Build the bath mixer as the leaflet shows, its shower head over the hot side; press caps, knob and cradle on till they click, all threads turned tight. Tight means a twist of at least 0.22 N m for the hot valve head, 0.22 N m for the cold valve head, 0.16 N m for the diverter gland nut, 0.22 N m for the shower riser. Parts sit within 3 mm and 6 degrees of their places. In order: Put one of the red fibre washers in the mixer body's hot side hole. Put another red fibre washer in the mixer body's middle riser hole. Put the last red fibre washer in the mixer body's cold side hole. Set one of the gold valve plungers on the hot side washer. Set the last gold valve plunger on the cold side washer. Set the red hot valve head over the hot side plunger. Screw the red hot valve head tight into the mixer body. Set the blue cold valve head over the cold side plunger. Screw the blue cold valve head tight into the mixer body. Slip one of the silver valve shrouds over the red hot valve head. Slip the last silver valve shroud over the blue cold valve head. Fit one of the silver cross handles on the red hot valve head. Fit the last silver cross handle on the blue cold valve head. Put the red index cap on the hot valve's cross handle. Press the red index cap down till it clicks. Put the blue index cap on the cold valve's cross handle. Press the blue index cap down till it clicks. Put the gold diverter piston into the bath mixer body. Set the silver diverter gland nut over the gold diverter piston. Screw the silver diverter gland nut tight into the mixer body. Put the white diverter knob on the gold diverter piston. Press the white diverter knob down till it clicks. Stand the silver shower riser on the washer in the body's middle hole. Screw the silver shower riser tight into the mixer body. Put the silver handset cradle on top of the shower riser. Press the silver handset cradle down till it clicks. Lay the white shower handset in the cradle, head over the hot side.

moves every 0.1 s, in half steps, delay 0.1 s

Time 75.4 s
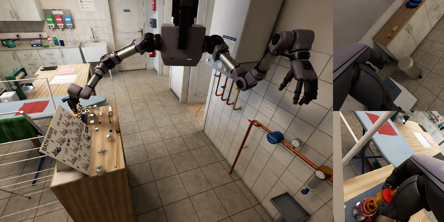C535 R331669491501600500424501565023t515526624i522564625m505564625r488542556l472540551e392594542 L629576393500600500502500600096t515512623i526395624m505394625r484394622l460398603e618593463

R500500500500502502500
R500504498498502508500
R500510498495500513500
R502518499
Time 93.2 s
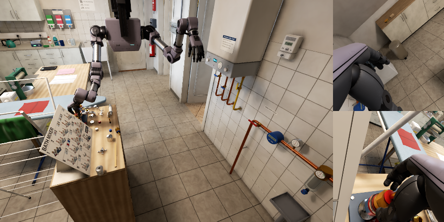C535 R330681490501600500402500518043t515518624i523575625m505576625r489540566l473538559e354631570 L544576520500600500476500597096t515512623i526395624m505394625r484394622l460398603e515593584

R502500501497402501500
R501500503497404501500
R503500502500404500500
R502500501500400500500
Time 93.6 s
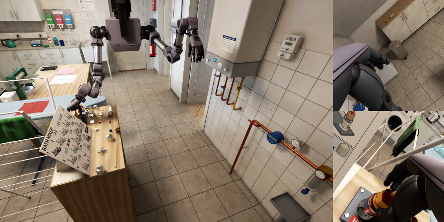C535 R331681491500600500409500458043t515518624i523575625m505576625r489540566l473538559e349638583 L544576520500600500476500597096t515512623i526395624m505394625r484394622l460398603e515593584

R502500501498400499500
R502500501499404497500
R502500501499404497500
R500500500499402497500
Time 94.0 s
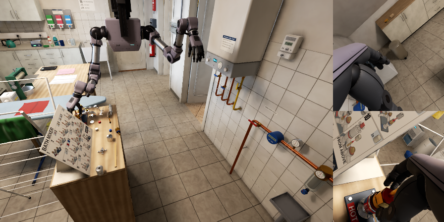C535 R331681491499600500466500406043t515518624i523575625m505576625r489540566l473538559e331639596 L544576520500600500476500597096t515512623i526395624m505394625r484394622l460398603e515593584

R498500503501402498500
R499500502501402498500
R500500500500412496500
R498498499500422496500
